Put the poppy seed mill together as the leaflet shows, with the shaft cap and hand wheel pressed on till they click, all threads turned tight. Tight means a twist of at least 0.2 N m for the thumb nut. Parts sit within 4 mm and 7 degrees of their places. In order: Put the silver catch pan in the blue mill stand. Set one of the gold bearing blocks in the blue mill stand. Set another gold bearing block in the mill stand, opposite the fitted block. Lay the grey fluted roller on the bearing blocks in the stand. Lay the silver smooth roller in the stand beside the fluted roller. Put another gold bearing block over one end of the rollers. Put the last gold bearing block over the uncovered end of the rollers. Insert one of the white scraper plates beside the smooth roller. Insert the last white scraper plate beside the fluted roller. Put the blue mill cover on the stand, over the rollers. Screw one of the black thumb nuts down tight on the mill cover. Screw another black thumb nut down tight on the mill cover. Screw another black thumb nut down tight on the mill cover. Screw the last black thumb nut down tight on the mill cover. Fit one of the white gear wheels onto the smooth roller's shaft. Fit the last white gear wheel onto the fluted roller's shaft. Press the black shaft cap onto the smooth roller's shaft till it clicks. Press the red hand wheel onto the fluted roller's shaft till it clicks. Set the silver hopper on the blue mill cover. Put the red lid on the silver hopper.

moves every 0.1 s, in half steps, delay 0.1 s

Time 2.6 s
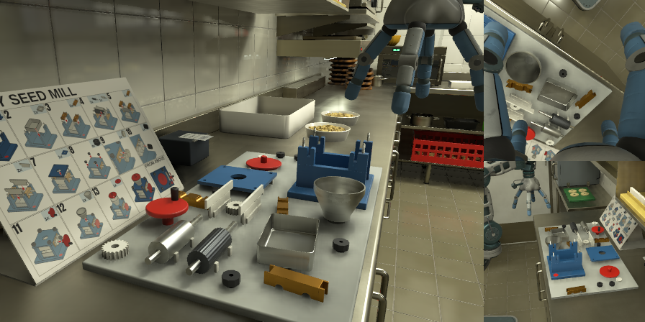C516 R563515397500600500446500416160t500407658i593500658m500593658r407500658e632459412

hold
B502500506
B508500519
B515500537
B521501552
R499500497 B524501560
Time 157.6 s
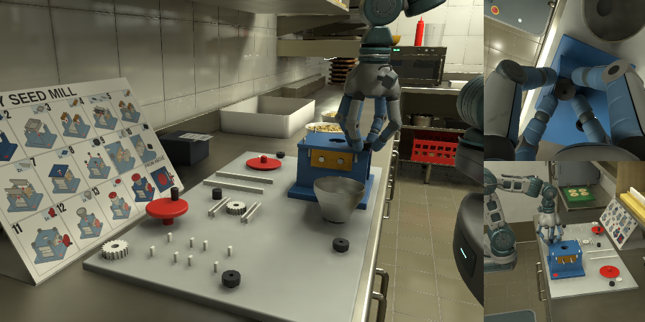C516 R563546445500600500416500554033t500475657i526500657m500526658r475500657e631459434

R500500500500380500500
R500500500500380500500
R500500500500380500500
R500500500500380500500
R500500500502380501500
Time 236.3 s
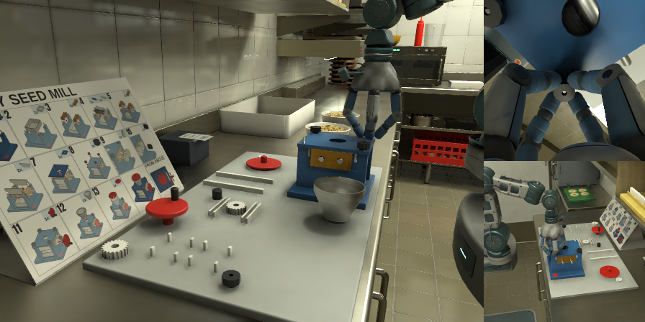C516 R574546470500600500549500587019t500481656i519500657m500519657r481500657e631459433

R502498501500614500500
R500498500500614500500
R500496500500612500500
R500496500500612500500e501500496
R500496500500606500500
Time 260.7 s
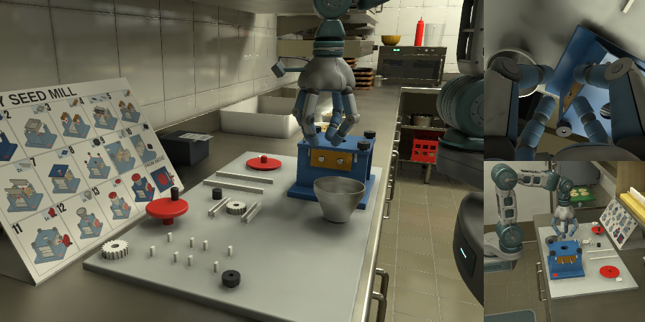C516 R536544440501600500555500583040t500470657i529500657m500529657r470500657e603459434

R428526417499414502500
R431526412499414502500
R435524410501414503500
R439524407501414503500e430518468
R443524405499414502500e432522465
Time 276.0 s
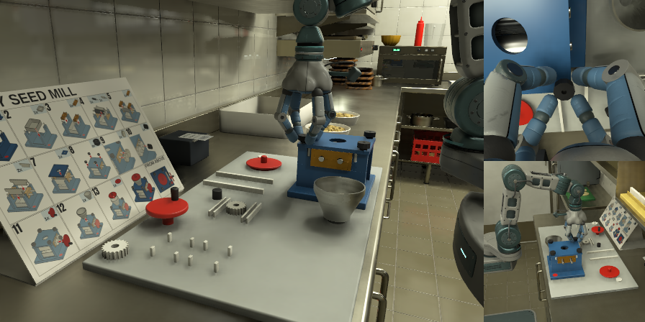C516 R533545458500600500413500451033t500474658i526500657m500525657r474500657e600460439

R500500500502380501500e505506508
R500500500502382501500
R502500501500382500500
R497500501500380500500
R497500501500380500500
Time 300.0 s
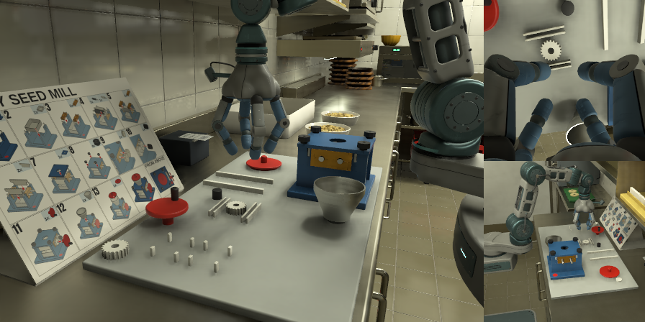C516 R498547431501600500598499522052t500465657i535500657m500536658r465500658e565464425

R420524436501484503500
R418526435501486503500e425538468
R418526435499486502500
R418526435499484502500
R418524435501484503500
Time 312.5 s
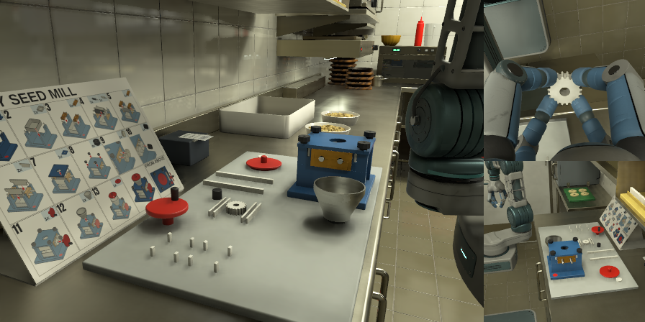C516 R584536312500600501405500469031t500476656i525500657m500526657r475500657e581459383

R516496494498490499500
R504498498
hold
hold
hold
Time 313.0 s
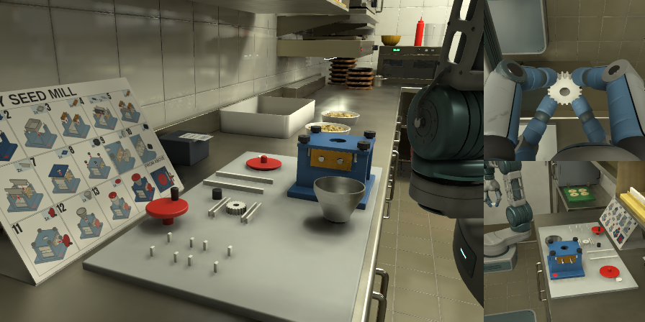C516 R588535311500600500407500463031t500476656i525500657m500526657r475500657e581460382

B499500496
B498500488
B497500479
R499500502 B496500471
B494500465
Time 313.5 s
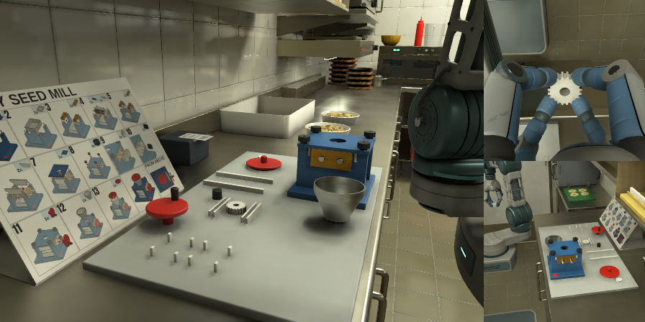C516 R585535312500600500405500468031t500476656i525500657m500526657r475500657e582460384

B492500458
B492500452
B491500445
R499500502 B490501440
Rt500515493m500473485 B489501435
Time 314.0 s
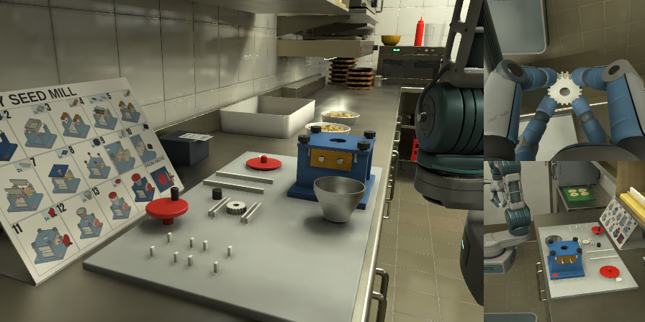C516 R577535320500600500401500483031t500476656i525500657m500526657r475500657e585460391

R499500502500502500500 B488501431
B488501427
B487501424
B487501422
B487501420
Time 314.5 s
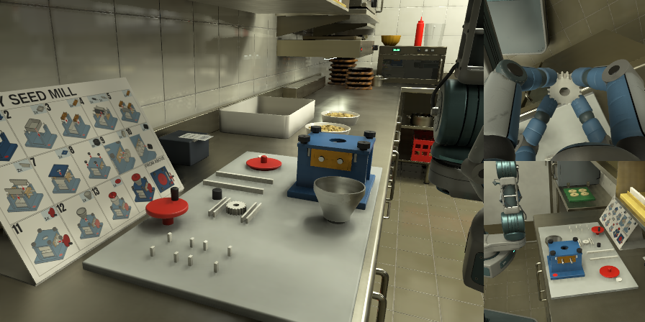C516 R565535337500600500401500515031t500475657i525500657m500525657r475500657e596460403

B487501419
B487501419
B487501420
B487501422
B487501424
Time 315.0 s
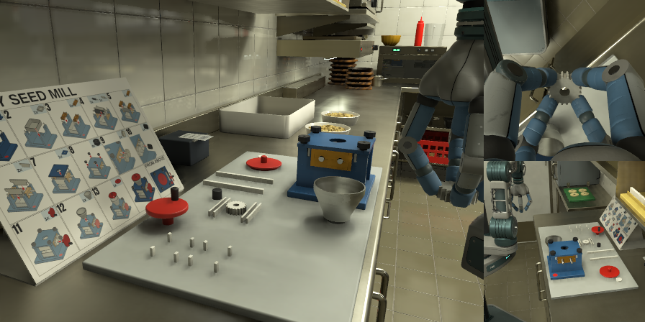C516 R559535357500600500410500545031t500475657i525500657m500525657r475500657e609460411

B488501428
B489501432
B489501436
B490501441
B491501447
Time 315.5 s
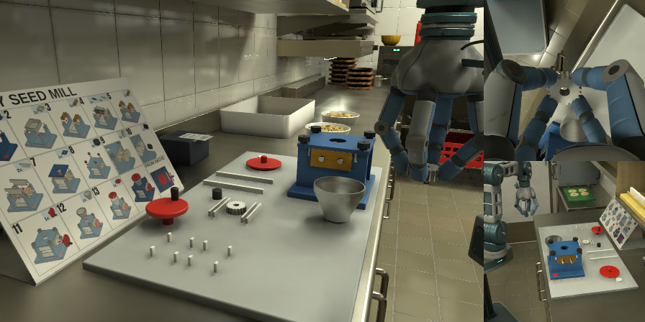C516 R559535375500600500425500567031t500475657i525500657m500525657r475500657e621460414

B493501453
B494501460
R501498498 B495501467
B496501475
B497501483
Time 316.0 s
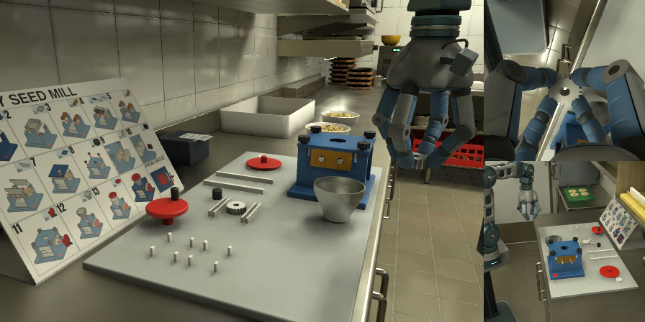C516 R562535386500600500437500578031t500475657i525500657m500525657r475500657e628460414

R498500499500498500500 B498501490
B501501496
B506501498
B513501495
B521500490
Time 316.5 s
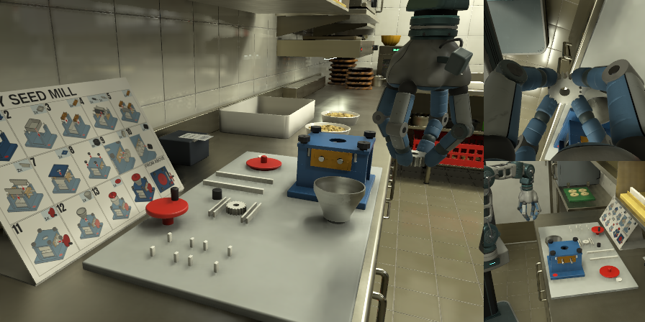C516 R562535388500600500438500578031t500475657i525500657m500525657r475500657e628460416

B527500485
B534500482
B540499480
R502500504 B546499478
B551499477
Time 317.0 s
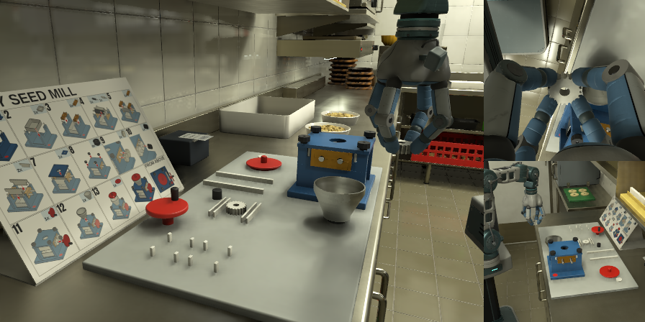C516 R564535406500600500440500580031t500475657i525500657m500525657r475500657e631460432

B556498476
B560498474
B564498476
R500500500 B566497476
B568497475
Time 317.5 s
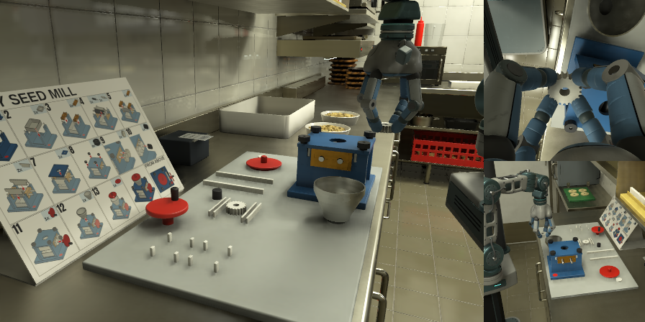C516 R572535445500600500447500584031t500475657i525500657m500525657r475500657e640460464

B570497476
B571497478
B571497478
B570497480
B569498480
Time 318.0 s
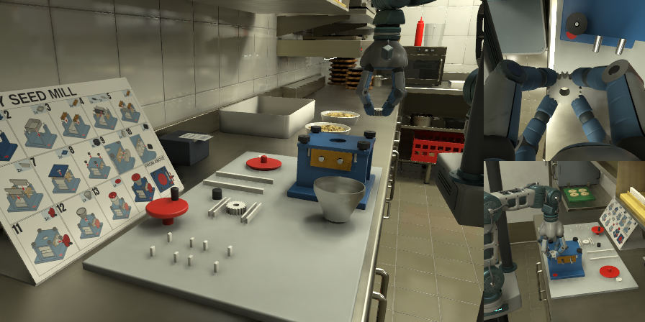C516 R584535490500600500455500589031t500475657i525500657m500525657r475500657e655460503

B566498482
B563498482
B559498482
B555498484
B551498486
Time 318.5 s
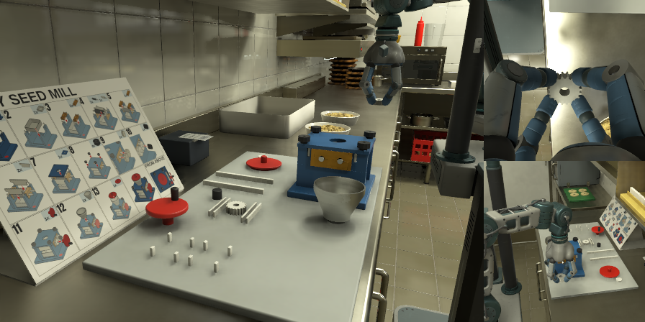C516 R600535531500600500462500593031t500475657i525500657m500525657r475500657e671460538

B545499489
B539499491
B533499491
B526499492
B519499496
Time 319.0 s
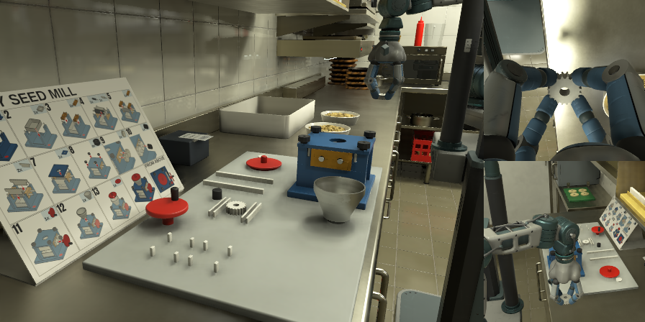C516 R612535559500600500468500595031t500475657i525500657m500525657r475500657e684460563

B512499498
hold
hold
hold
hold
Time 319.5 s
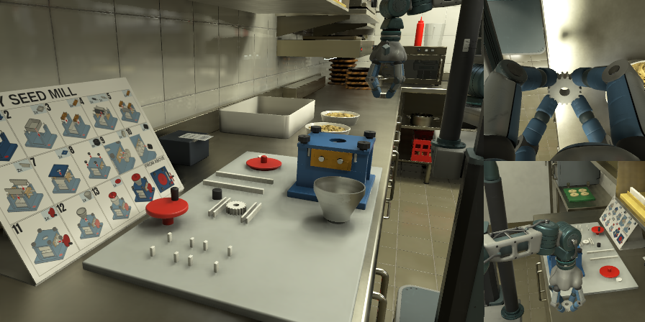C516 R614535563500600500468500595031t500475657i525500657m500525657r475500657e685460566

hold
hold
hold
hold
hold
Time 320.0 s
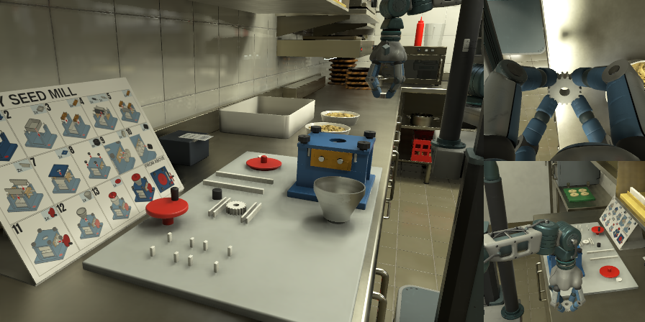C516 R614535563500600500468500595031t500475657i525500657m500525657r475500657e686460566

hold
R494502491 B500500500
R484506480
R469512460
R455518442
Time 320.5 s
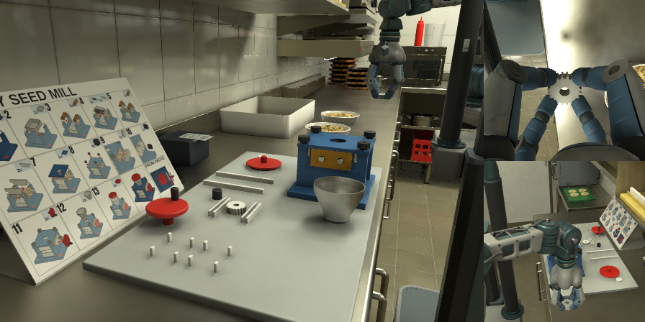C516 R612536560500600500468500595031t500475657i525500657m500525657r475500657e684460566

R443522427500498500500
R437524418
R433526413
R431526412499498502500
R433526413
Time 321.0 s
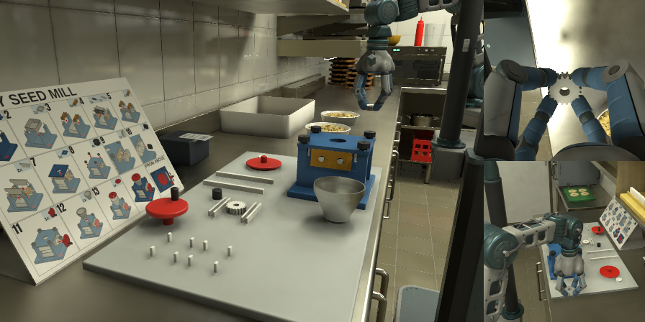C516 R596542540501600500467500594031t500475657i525500657m500525657r475500657e666463560

R434526414
R433528413
R433526413499498502500
R433526416
R437526418498498503500
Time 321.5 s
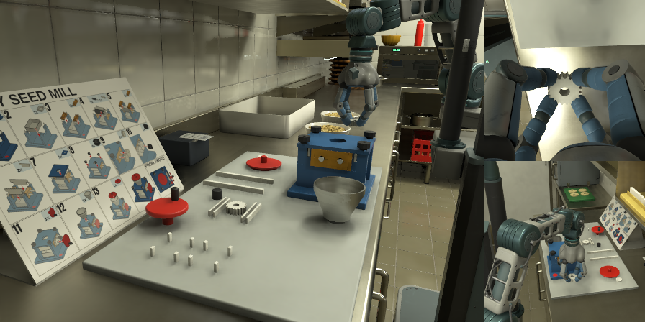C516 R577549517501600500466501594031t500475657i525500657m500525657r475500657e644470547

R445524431491498506500
R458520447481498511500
R474514471467500517500
R487512487455500521500
R495508497447500523500
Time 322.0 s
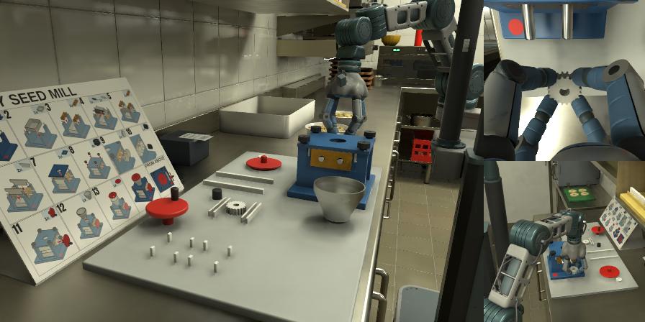C516 R565556501490597479464516592031t500475657i525500657m500525657r475500657e634475545

R500506500444500523500
R503506502444500523500
R503508502443500525500
R502508501443500525500
R501506503445500526500e499544549
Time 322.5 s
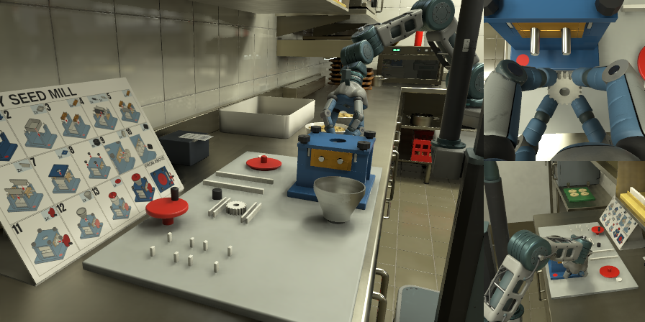C516 R564557499471572437457549576031t500475657i525500657m500525657r475500657e641477559

R502506501445500526500
R502506501444500523500
R500506500444500523500
R497506501446500524500
R498504496451500523500
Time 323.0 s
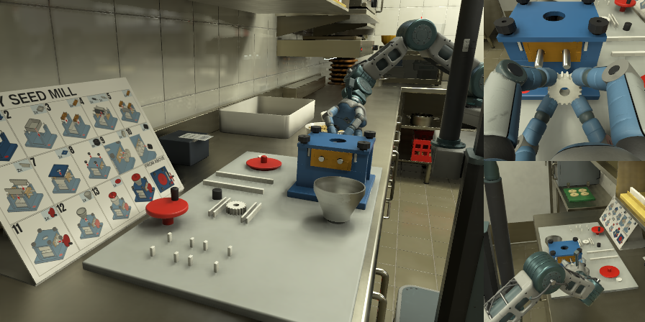C516 R564558497461532414445567550031t500475657i525500657m500525657r475500657e636491568

R495504492458500520500
R493502488469500515500
R493500488479502510500
R495500490490502505500t500514494m501473485
R498500492494500501500
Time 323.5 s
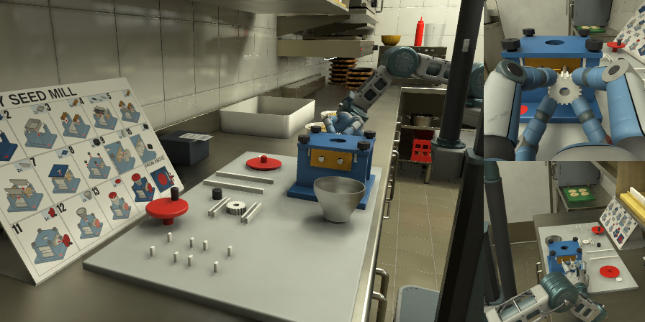C516 R562558495458502409436571530031t500475657i525500657m500525657r475500657e626511570

R501500496497500501500
hold
R500498500
hold
hold
hold
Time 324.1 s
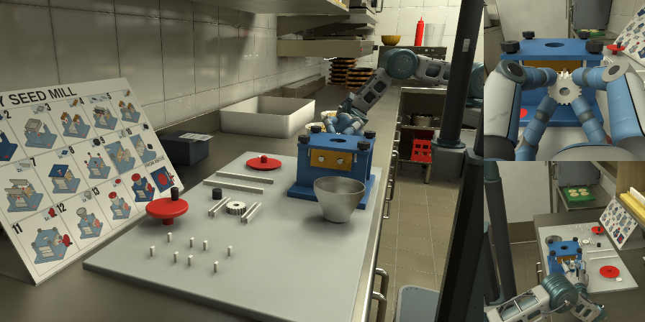C516 R562558494458500409436571529031t500475657i525500657m500525657r475500657e625513569

R498498499
R496498495
R494498491
R494498487m501473485r525500487
R494498487
R496500488m501473485
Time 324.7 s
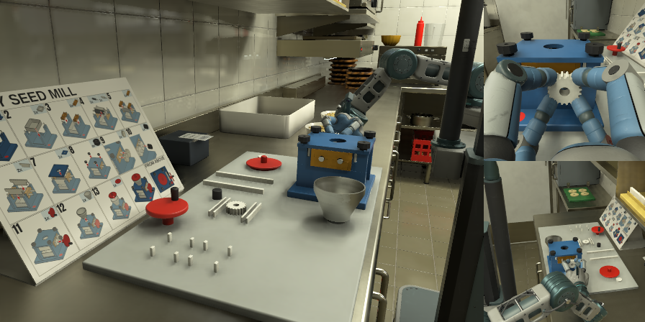C516 R560557491458500409436571529031t500475657i525500657m500525657r475500657e624513568

R497500493i474500486m501473484
Rm501473484
Rm501473485
Rt500515493m501473485
Rm501473485
R497500493m501473485
R494500487m501473485
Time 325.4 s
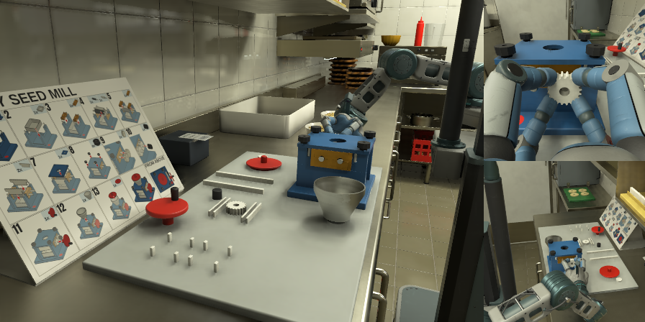C516 R560557491458500409436571529031t500475657i525500657m500525657r475500657e624513567

R491500480m501473485
R491500477m501473485
R493500481m501473485
R495498490m501473485
Rm501473485
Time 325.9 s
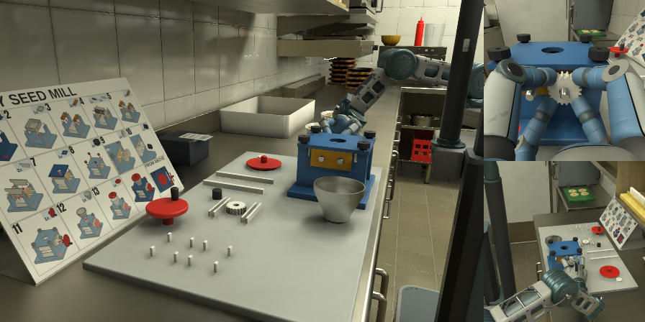C516 R558558486459500409436571529031t500475657i525500657m500525657r475500657e622513564

R499500497m501473485
Rm501473485
Rm501473485
Rm501473485
Rm501473485
Rm501473485
Rm501473485
Rm501473485
Rm501473485
Rm501473485
Rm501474485
Rm501474485
Rm501474485
Rm501473485
Rm501473485
Rm501474485
Ri474499486m501474485
Ri474499486m501474485r525499486
Ri474499486m501474486r525499486
Ri474499486m501474486r525499486
Ri474499486m501474486
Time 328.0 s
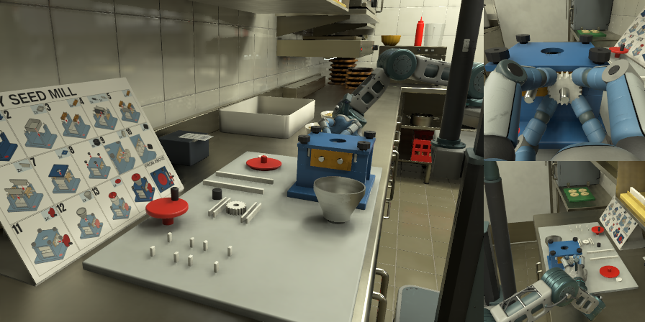C516 R558557485458500409436571529031t500475657i525500657m500525657r475500657e621513564

Ri474499486m502474486r525499487
Ri474499486m502474486r525499487
Ri474499486m502474486r525499487
Ri474499486m502474486r525499486
Ri474499486m502474486r525499486
Ri474499486m502474486r525499487
Ri474499486m502474486r525499487
Ri474499486m502474486r525499487
Ri474499486m502474486r525499486
Ri474499486m502474486r525499486
Ri474499486m502474486r525499486
Ri474499486m502474486r525499487
Rt500511495i480499490m501480490r519499490
Rt500504498i493500497m500493497r507500497
Rt500499500i501500500m500501500r499500500
Rt500497500i503500500m500503500r497500500
Rt500496500i504500500m500503500r497500500
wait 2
Rr499500500
R502500501
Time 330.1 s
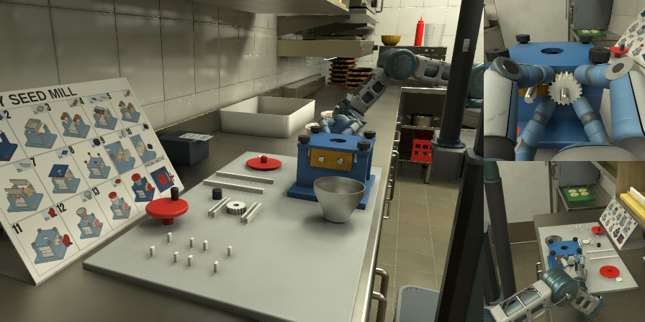C516 R558557485458500409436571529040t500470657i530500657m500529657r471500657e621513564

R503500507
R506500513r499500500
R513498528t500499500i501500500m500501500e516504520
R519498541m500502500r498500500
R519498541
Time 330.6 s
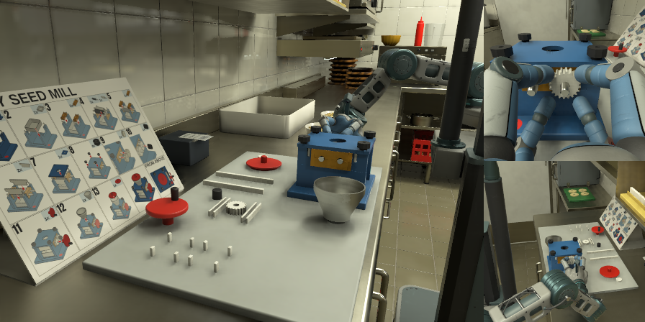C516 R560557491458500409436571529042t500470657i531500657m500530657r470500657e624513567

R514502530
R506500516t500499501
R504500505
hold
R500500500
hold
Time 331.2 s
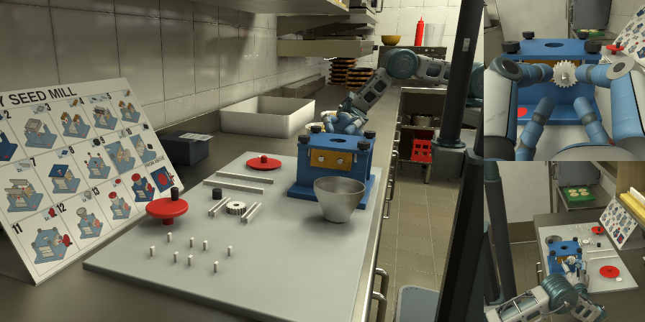C516 R562557495458500409436571529044t500468658i531500657m500531657r469500657e626513570

R500494500
R500488500
R500484500
R500482500
R500484500
R500486500
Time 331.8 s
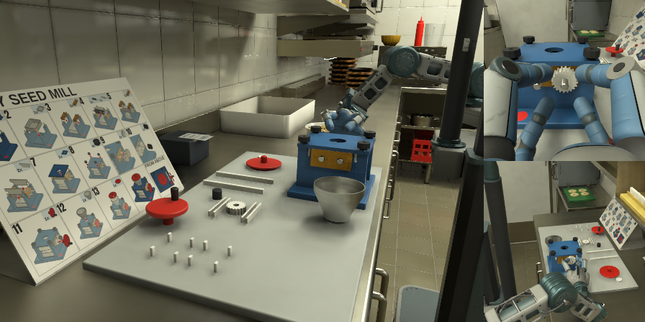C516 R562554495458500409436571529044t500468658i531500657m500531657r469500657e627510570

R501490498
hold
hold
hold
Rt500497501i506500502m500503502r495500502
Rt500482504i524500505m500518505r476500505
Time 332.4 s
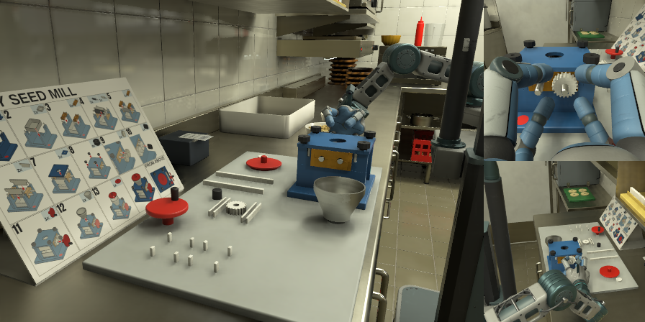C516 R562552495458500409436571529045t500468658i532500657m500532657r468500657e627509570

Rt500461505i557500502m500540506r438500499
Rt500448500i578500486m500554500r426500489
Rt500459496i564500482m500547496r436500481
Rt500474494m500529494r460500480
Ri516500490r480500487
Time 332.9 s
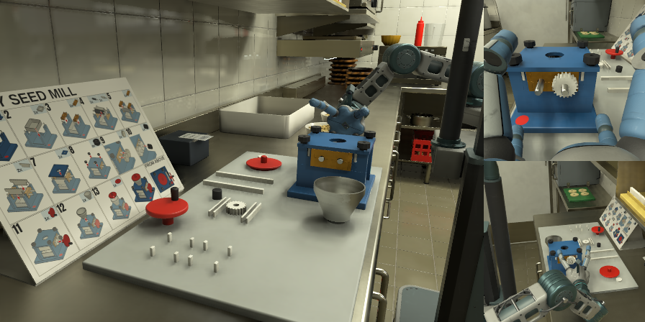C516 R562552495458500409436571529159t500411659i612500648m500589659r388500647e627509570

Ri510500492r488500491
Ri508500493r494500496
R502500504t500512500i507500494m500489500r497500497
R505500508503500499500
R504498512507500497500t500511500m500489500
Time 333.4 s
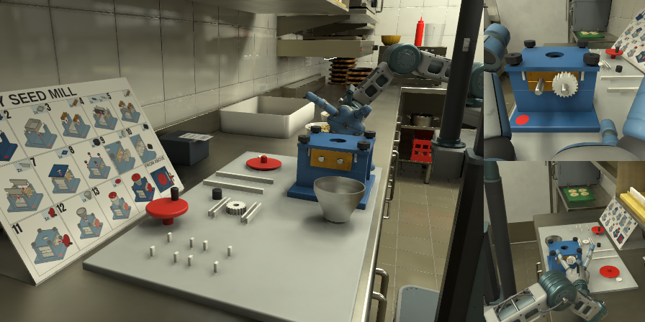C516 R562553496458501409436571530150t500416658i623500638m500585658r376500638e628508571

R503496517516500494500t500511499m500490499
R502496518528498487500t500511500m500490499
R498492518538498482500t500511500m500490500
R493490514546500480500t500512500m500489500
R491486511552500479500t500512500m500488500
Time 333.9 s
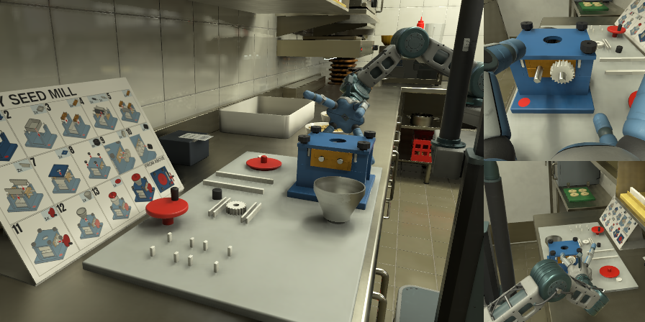C516 R562552500461530413444568548120t500432658i624500638m500571658r376500638e635492570

R489482510554500476500t500512500m500489500
R486480510555500474500t500512500m500489500
R485478509556500477500t500512500m500488500e511458462
R486476507556500477500t500512500m500488500
R487474506556500477500t500512500m500488500
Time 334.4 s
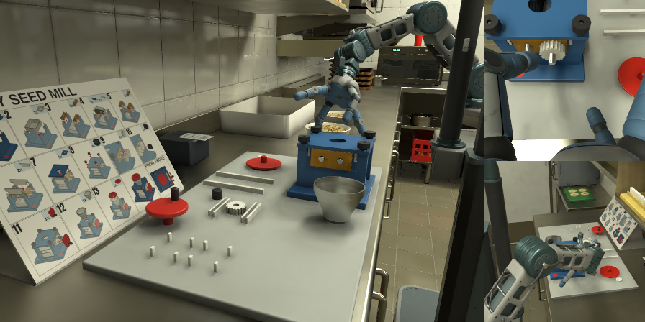C516 R559548504473574439457548577084t500451658i624500638m500554658r376500638e639477561

R485472505556500477500t500512500m500488500
R485472505556500477500t500512500m500488500
R488470504556500477500t500512500m500487500
R489468502552494479500t500513500m500487500
R490470501547482483500t500513500m500487500
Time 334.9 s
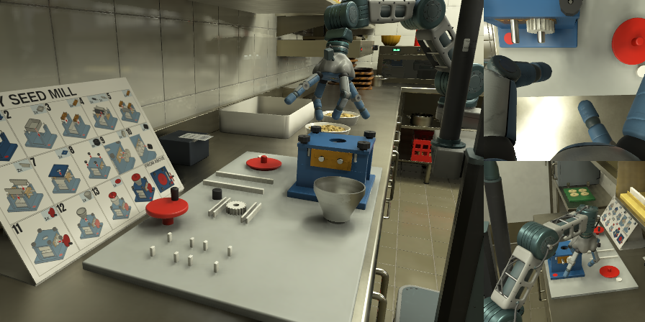C516 R557541507492598481463515592047t500470658i624500638m500536658r376500638e627475546

R494476498538464489500t500513500m500487500
R501480496525442495500t500506500m500487500
R503484495513428499500t500502499m500494499
R503490495506426499500t500507497i498500502m500491496r501500501
R503494495503438499500t500502500i500500501m500495500r500500499
